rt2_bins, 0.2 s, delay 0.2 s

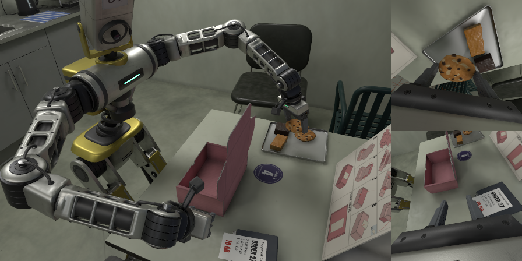R 497 -241 930, -7 74 -67, 100 10 0, 45. L 576 338 866, 19 25 -95, -82 58 -1, 83. Base. Camera 762 -648 1521, -44 69 -58, 86 51 -6

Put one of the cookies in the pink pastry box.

0 128 128 128 128 128 128 151 91 130 128 130 128 114 69 128 128 128
